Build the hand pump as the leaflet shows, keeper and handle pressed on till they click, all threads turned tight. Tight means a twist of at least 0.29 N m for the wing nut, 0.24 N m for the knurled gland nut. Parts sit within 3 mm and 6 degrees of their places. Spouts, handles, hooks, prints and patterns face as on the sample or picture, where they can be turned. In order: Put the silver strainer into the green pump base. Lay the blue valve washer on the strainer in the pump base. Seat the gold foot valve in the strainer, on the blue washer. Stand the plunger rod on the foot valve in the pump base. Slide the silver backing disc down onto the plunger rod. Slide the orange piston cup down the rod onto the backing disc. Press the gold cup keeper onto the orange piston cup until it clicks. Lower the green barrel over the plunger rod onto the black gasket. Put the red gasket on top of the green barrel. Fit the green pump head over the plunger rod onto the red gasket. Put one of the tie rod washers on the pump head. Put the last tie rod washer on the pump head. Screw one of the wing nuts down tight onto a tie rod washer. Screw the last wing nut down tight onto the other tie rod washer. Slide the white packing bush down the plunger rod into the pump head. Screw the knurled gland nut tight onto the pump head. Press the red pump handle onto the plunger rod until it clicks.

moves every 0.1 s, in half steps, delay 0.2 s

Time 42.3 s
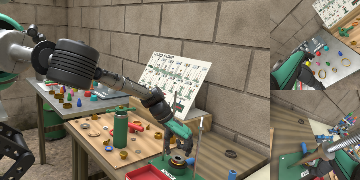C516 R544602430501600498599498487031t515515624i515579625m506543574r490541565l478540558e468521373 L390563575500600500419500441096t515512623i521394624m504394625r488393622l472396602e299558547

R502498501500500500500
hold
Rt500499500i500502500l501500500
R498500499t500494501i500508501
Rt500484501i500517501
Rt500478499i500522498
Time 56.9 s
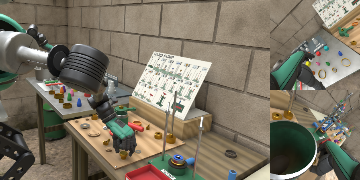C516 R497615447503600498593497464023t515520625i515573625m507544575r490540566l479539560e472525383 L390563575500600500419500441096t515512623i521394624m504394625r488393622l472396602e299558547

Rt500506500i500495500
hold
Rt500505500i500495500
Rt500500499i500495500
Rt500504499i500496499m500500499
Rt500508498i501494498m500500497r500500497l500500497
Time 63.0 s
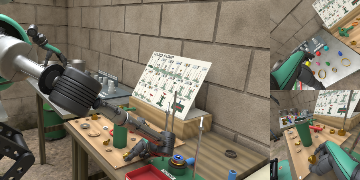C516 R502618444435573520530501595023t515520625i515574626m506544574r490540566l478539560e468538379 L390563575500600499419499441096t515512623i521394624m504394625r488393622l472396602e299558547

Rt500505500i500495500
Rt500505500
Rt500505500i500495500
Rt500505500i500495500
Rt500502499i500498499
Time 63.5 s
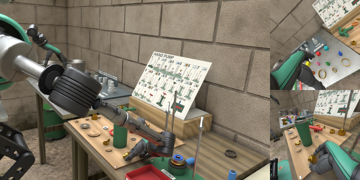C516 R502617444435573520530501595016t515525625i516569626m506544574r490540566l478539560e468538378 L390563575500600500419500441096t515512623i521394624m504394625r488393622l472396602e299558547

Rt500506498i500494498m500500499r500500498l501500499
Rt501511497i501490497m500500497r500500497l501500497
R500496500t501512497i501489497r500500497
R499480497m500500497r500500497l501500497
R497458494498502496500m500500497r500500497l501501497
R492438477493504492500m500500497r500500497e471468439
R486426460490506485500m500500497r500500497l500500498
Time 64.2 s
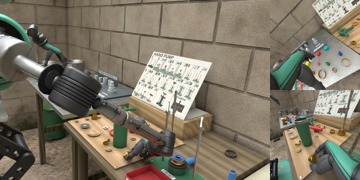C516 R502616444435573520530501595014t515526624i515568625m506544571r490540563l479539557e468537377 L390563575500600500419499441096t515512623i521394624m504394625r488393622l472396602e299558547

R481420445486510480500m500500497r500501497l500500498
R480418440484512477500
R490424438483512474500m500500497r500501498l500501498
R502432441481512473500
R519440447481512473500
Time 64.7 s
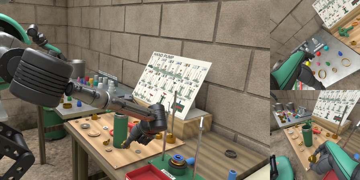C516 R499597432449585516538505592014t515526624i515568625m506544566r490540558l479540553e455524357 L390563575500600500419500441096t515512623i521394624m504394625r488393622l472396602e299558547

R535448451481512473500m500501498r499501499l500501499
R547460458481512473500
R555470465481512473500
R563478479481514473500r500502499
R568484491481514473500
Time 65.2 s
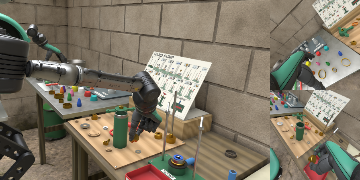C516 R507582418475597504551509586015t515526624i515568625m506545563r490542557l478541551e442516347 L390563575500600500419500441096t515512623i521394624m504394625r488393622l472396602e299558547

R571492509481512473500
R573500526481512473500
R570510543481512473500
R568518554480512470500
R566530561480512470500
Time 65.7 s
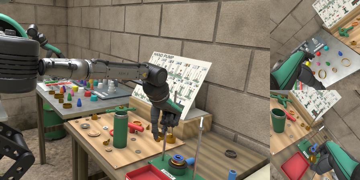C516 R527579416499599488563509577015t515526624i515568625m506545563r490543556l478541551e448518351 L390563575500600500419500441096t515512623i521394624m504394625r488393622l472396602e299558547

R560546560483512474500
R541562545485510478500
R520570525489508482500
R506558510493504489500e512514519
R497544501497502494500
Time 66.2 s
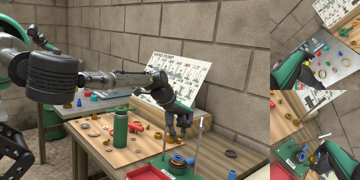C516 R544589429520594471573505568015t515526624i515568625m506545563r490543556l478541551e461526364 L390563575500600500419500441096t515512623i521394624m504394625r488393622l472396602e299558547

R497520501
R497508501
hold
hold
R497506501
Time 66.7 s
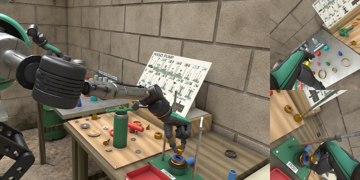C516 R545598430525591468575502566015t515526624i515568625m506545563r490543556l478541551e463529367 L390563575500600500419500441096t515512623i521394624m504394625r488393622l472396602e299558547

R496512500503500499500
R496512500
R498506499
R500506500t500511498
R500510500
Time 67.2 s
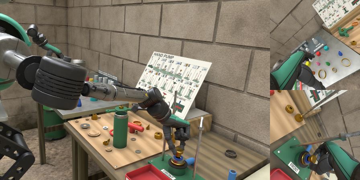C516 R544600431525592469575501566015t515526624i515568625m506545563r490543556l478541551e463529367 L390563575500600500419500441096t515512623i521394624m504394625r488393622l472396602e299558547

R497512501
R498512499
R500512500
R500512500
R500508500
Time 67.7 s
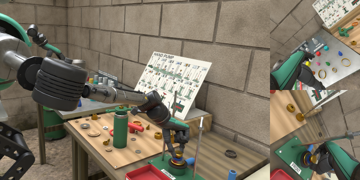C516 R544603431525592469575501566015t515526624i515568625m506545563r490543556l478541551e463530367 L390563575500600500419500441096t515512623i521394624m504394625r488393622l472396602e299558547

hold
hold
Rt500508498i501492499
Rt500503500i500497500
Rt500499500i500501500
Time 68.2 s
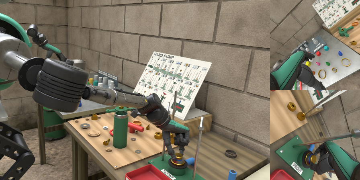C516 R544605430525592469575501566015t515526624i515568625m506545563r490543556l478541551e463531368 L390563575500600500419500441096t515512623i521394624m504394625r488393622l472396602e299558547

Rt500499500
Rt500498500i500502500
Rt500498500i500502500
Rt500497500i500503500
Rt500496500m500499504r500499502l500499502
Ri500501500m500498507r500498506l501498505
Rm500498507r500499504l500499504
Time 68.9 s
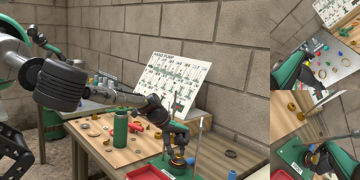C516 R544605431525592469575501566021t515522625i515572625m506545563r490543556l478541551e463531368 L390563575500600500419500441096t515512623i521394624m504394625r488393622l472396602e299558547

R500496500m500500506r500497504
R500478500500502500500m500501505r500498504l500500502
R500458500502504501500m500500502
R501440498508506502500m500500502
R499432497511506504500r500500502l501500502
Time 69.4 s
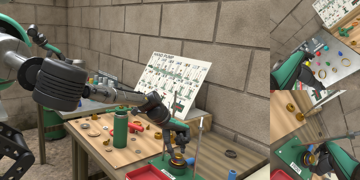C516 R544602431525592469576501565023t515520625i515573625m506543573r490539563l478540556e463530367 L390563575500600500419500441096t515512623i521394624m504394625r488393622l472396602e299558547

R499440497510506503500r500501502
R501458498507506504500
R502480501503504502500l500500501
R502492501
hold
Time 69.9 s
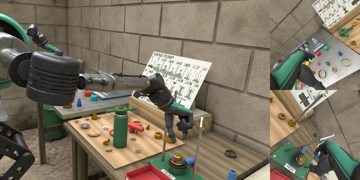C516 R544588430521595475579499561023t515520625i515573625m506543574r490540566l479540559e461526364 L390563575500600500419500441096t515512623i521394624m504394625r488393622l472396602e299558547

hold
Ri500501500
Rt500497500i500505501m500501504
Rt500487501i501513501m499504521
Rt500476501i504521501m498525543
Rt501473498i507525498m498549544
Rt501481496i505516498m500557526
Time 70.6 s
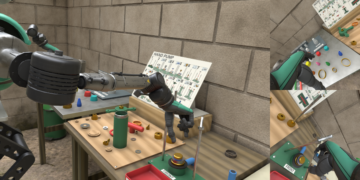C516 R544587430521595475579498561037t514512626i516583627m505544589r490540566l478539559e461526364 L390563575500600500419500441096t515512623i521394624m504394625r488393622l472396602e299558547

Rt500491498i505510498m502536507
Rm502518500
hold
R500496500t500502501i500495501m501496500
R501480503503502502500t500508501i500489501m500489500
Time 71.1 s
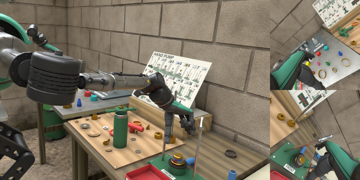C516 R544587430521595475579498561096t515488623i524606624m506605625r490540566l478539559e461526364 L390563575500600500419500441096t515512623i521394624m504394625r488393622l472396602e299558547

R501458505506506501500t500513502i500488501m500489500
R501436510511508504500t500513501i500488500m500488500
R501420514515512506500i500489500m500488500
R502410520521516508500i500489500m500488500
R502406529524518510500t500503498i500496500m500495500
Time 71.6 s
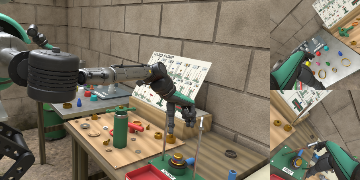C516 R544577432518597481582496557072t515502627i524590626m506590625r490540566l478539559e461525363 L390563575500600500419500441096t515512623i521394624m504394625r488393622l472396602e299558547

R501412538526520511500t500508499i500496500m500496500
R502424548527520509500t500499500i500499500m500499500e517488522
R502436557527520509500t500503500i500495499m500495499r500500499
R500444564526520511500t500503500i500499500m500499500r500500499
R501454570526520511500r500499500
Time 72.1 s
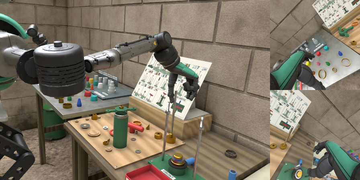C516 R544554443508600502591492540059t515507625i524581626m506581626r490540566l478539559e464522367 L390563575500600500419500441096t515512623i521394624m504394625r488393622l472396602e299558547

R503462574527520509500t500501500i500501500r500500501
R507470580529520510500t500505500i500498500m500498500r500500499
R509478584527520509500t500502500i500501500m500501500r500501500
R512502588525520508500t500502500i500501500m500501500
R513526586525518508500r500500501
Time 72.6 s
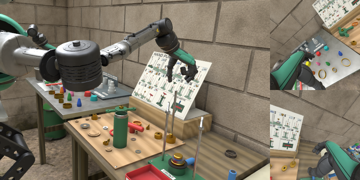C516 R545543464501596527598494520052t515512624i524579625m506579625r490540566l479539559e470522379 L390563575500600500419500441096t515512623i521394624m504394625r488393622l472396602e299558547

R510546571521514508500
R508550551516510505500
R505546528508508502500
R500536512504504500500
R499518502
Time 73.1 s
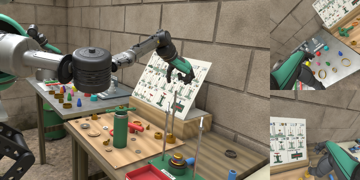C516 R548552484499590545600498506052t515513624i524581625m506581625r490540566l479539559e475526391 L390563575500600500419500441096t515512623i521394624m504394625r488393622l472396602e299558547

Re500492496
R500498500
hold
R500502500
R500518500
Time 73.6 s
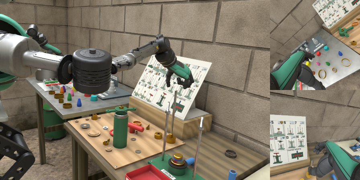C516 R548556485500589546600498504052t515513624i524581625m506581625r490540566l479539559e475527391 L390563575500600500419500441096t515512623i521394624m504394625r488393622l472396602e299558547

R500538500
R500560500
R500576500
R500590500
R500596500
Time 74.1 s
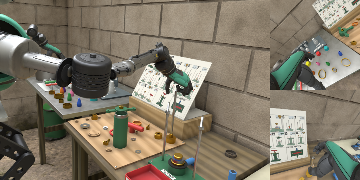C516 R548566485500589546600498505052t515513624i524581625m506581625r490540566l479539559e474530391 L390563575500600500419500441096t515512623i521394624m504394625r488393622l472396602e299558547

R498598499
R498598499
R500598500e497528517
R500596500
R501584498
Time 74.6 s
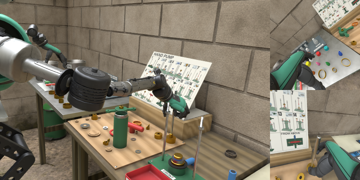C516 R548592485500589546600498505052t515513624i524581625m506581625r490540566l479539559e473539393 L390563575500600500419500441096t515512623i521394624m504394625r488393622l472396602e299558547

R499574497
R500556500
R500542500
R500534500
R500528500
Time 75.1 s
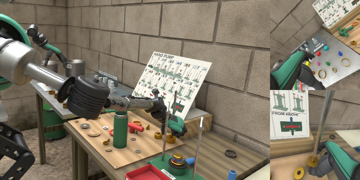C516 R548613485499589546600498505052t515513624i524581625m506581625r490540566l479539559e471546398 L390563575500600500419500441096t515512623i521394624m504394625r488393622l472396602e299558547

R500516500
hold
hold
Rt500503500i500497500m500497500
Rt500505500i500495500m500495500
Rt500505500i500495500m500495500
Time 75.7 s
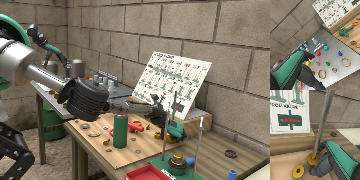C516 R548618485500589546600498505052t515513624i524581625m506581625r490540566l479539559e471549400 L390563575500600500419500441096t515512623i521394624m504394625r488393622l472396602e299558547

Rt500504500i500495500m500495500
Rt500504500i500495500m500495500
Rt500499500i500501500m500498500
Rt501510498i499496499m500496498r500500499
Rt502522495i499491498m500491497r500500497l500500497
R500496500t502530492i499486497m500487496l501500497
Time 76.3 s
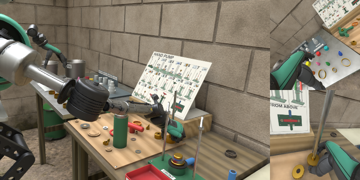C516 R548618485500589546600498505043t515517625i524575626m506574626r490540566l479539559e471549400 L390563575500600500419500441096t515512623i521394624m504394625r488393622l472396602e299558547

R500476500t502528493r500500497
R500452500t502528493i498484497m500485496r500500497l501501498
R499422497i498485497m499485495r500500497l500500498e509464473
R495400493501502498500t504528492r500500497l500500498
R494388483501506498500t504529492r500500497l500500498
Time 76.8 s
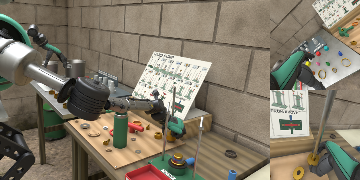C516 R548612485500589545600498505038t514520624i524573625m506573625r490540562l479540555e471547398 L390563575500600500419499441096t515512623i521394624m504394625r488393622l472396602e299558547

R491388476500510500500
R489388468499516502500r500501498l500501498
R488388465499520502500
R489392459500524500500e497460466
R493396452500528500500r499501498l500501499e494460466
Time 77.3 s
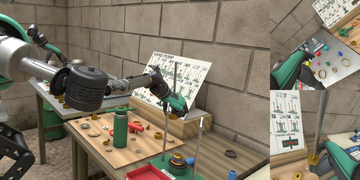C516 R546583479505589545600497494038t514519624i524573625m505573625r490541558l479541552e472537388 L390563575500600500419499441096t515512623i521394624m504394625r488393622l472396602e299558547

R499400442502530501500e494466471
R502408432502530501500e490470469
R504424417499530502500r500502499e486474464
R505440408499530502500e480476458
R501468399500528500500
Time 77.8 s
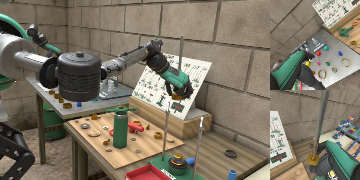C516 R546558463517589543595498468038t514519624i524573625m505573625r490542556l478542551e470528378 L390563575500600499419499441096t515512623i521394624m504394625r488393622l472396602e299558547

R494494395500526500500
R490528402499524502500
R488556417499520502500
R488582440500514500500
R492596463500508500500
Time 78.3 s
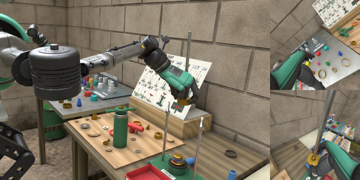C516 R545557437526589537584498446038t514519624i524573625m505573625r490543556l478542551e462523365 L390563575500600500419500441096t515512623i521394624m504394625r488393622l472396602e299558547

R495604481
R498602492
R499596497
R498584499
R497560501
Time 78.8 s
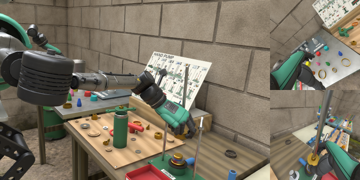C516 R544585429528589536581498442038t514519624i524573625m505573625r490543556l478542551e458525360 L390563575500600500419500441096t515512623i521394624m504394625r488393622l472396602e299558547

R498538499
R498516499t505529492
hold
hold
hold
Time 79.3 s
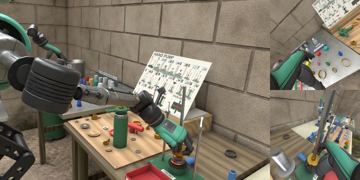C516 R544598429528589536581498442038t515519624i524573625m505573625r490543556l478542551e460530363 L390563575500600500419500441096t515512623i521394624m504394625r488393622l472396602e299558547

hold
R498494499
R498492499
hold
hold
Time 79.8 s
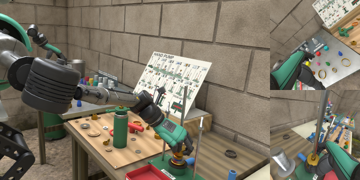C516 R544598429528589536581498442038t515519624i524573625m505572625r490543556l478542551e460530363 L390563575500600500419499441096t515512623i521394624m504394625r488393622l472396602e299558547

hold
R499502497504500500500
R499508497508500502500
R499512497
R498512499t503529491m501487496
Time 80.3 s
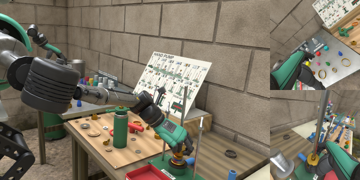C516 R544598429527589538581499442038t515519624i524573625m505572625r490543556l478542551e459529363 L390563575500600500419499441096t515512623i521394624m504394625r488393622l472396602e299558547

R498514499
R498512499
R498506499
hold
hold
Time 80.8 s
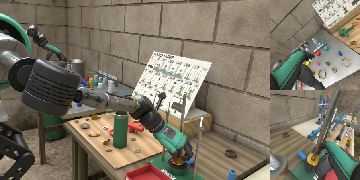C516 R544603429527588539581501442038t515520624i524573625m506573625r490543556l478542551e460531363 L390563575500600500419499441096t515512623i521394624m504394625r488393622l472396602e299558547

hold
R500496500
R499500502t502522495i499489498m500489497
Rt501508499i499496499m500496499
Rt500499500i500501500m500501500
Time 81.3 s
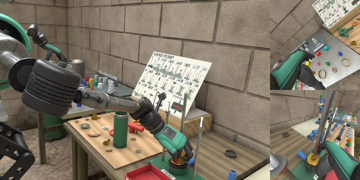C516 R545603429527588539581501442038t515520624i524573625m506573625r490543556l478542551e460531363 L390563575500600500419500441096t515512623i521394624m504394625r488393622l472396602e299558547

Rt500499500i500501500
Rt500499500i500502500m500502500
Rt500499500i500502500m500502500
Rt500495500i500505500m500506500r500499501l500499501
Ri500505500r500499502l500500503
Rt500497500i500503500r500498506l501498505
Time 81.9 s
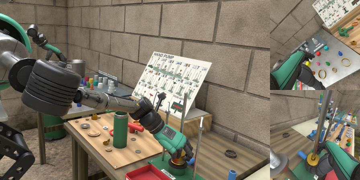C516 R544603429527588539581501442044t515517624i524576625m506576626r490543556l478542551e460531363 L390563575500600500419500441096t515512623i521394624m504394625r488393622l472396602e299558547

Rr500499504l500499503
R501496498r500499507l501498503
R501482498l501499503
R498464499t500501500r500499503l501499503
R486446496r500500501
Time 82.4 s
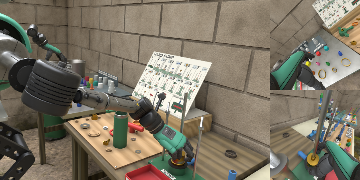C516 R544603429527588539581501442053t515512624i524580625m506581626r490541562l478540556e460531363 L390563575500600500419500441096t515512623i521394624m504394625r488393622l472396602e299558547

R474438489r500500501l500500501
R462444485
R454458483
R458472489
R470486496
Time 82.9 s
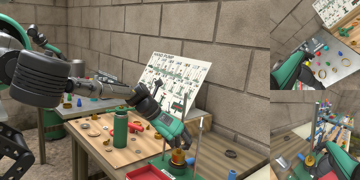C516 R539590427527588539581500442052t515513624i524580625m506581626r490540566l479539559e455525358 L390563575500600500419500441096t515512623i521394624m504394625r488393622l472396602e299558547

R484496500
hold
R500500500
hold
hold
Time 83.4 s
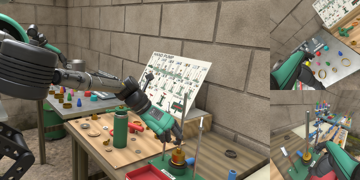C516 R532586425527588539581501442052t515513624i524580625m506581626r490540566l479539559e452521354 L390563575500600500419500441096t515512623i521394624m504394625r488393622l472396602e299558547

hold
hold
R500502500
hold
R500500500
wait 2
Rt500499500i499501500m500499499
Rt500494501i498508501m499489495
Rt500485501i495517501m498474481
Rt500479499i494521499m499468463
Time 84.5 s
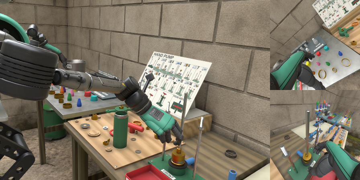C516 R533586425527588539581501442052t515513624i524581625m506580625r490540566l479539559e452521354 L390563575500600500419500441096t515512623i521394624m504394625r488393622l472396602e299558547

Rt500482498i493515497m501478459
Rm501490472
Ri498503499
Rm500499495
hold
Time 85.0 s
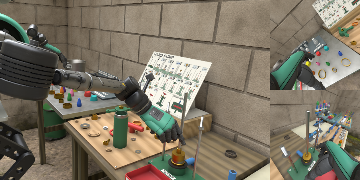C516 R533586425527588539581501442070t515489623i515605624m506545579r490540566l479539559e452521354 L390563575500600500419500441096t515512623i521394624m504394625r488393622l472396602e299558547

R493494508t500509501i500495501
R479484520t500515501i500489501
R461472535t500515501i500488501
R447462552t500512500i500488500
R436458562t500511500i500487500
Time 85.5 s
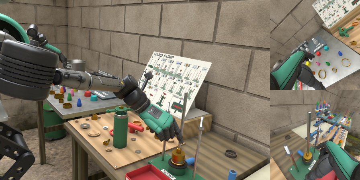C516 R531585427527588539581501442059t515497624i515599625m506544574r490540566l479539559e452521354 L390563575500600500419500441096t515512623i521394624m504394625r488393622l472396602e299558547

R430458568t500507500i500494500
R427460573500498500500t500504500i500494500
R426466575499494502500t500504500i500496500e534518536
R427474578499488502500t501512499i501487499m501500498r500500498l500501499e538516543
R429482582498482499500t500501500i500497500m501500500r500499500l500500501
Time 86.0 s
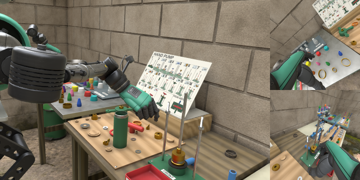C516 R513574444527588539582501442036t515512624i515584625m506544574r490540566l479539559e456524358 L390563575500600500419500441096t515512623i521394624m504394625r488393622l472396602e299558547

R432496585496476500500t500497500i500502500m500500501r500500501
R435506587496472500500r500500501
R438518587497470501500t500497500
R436526586497468501500
R435536580496468500500
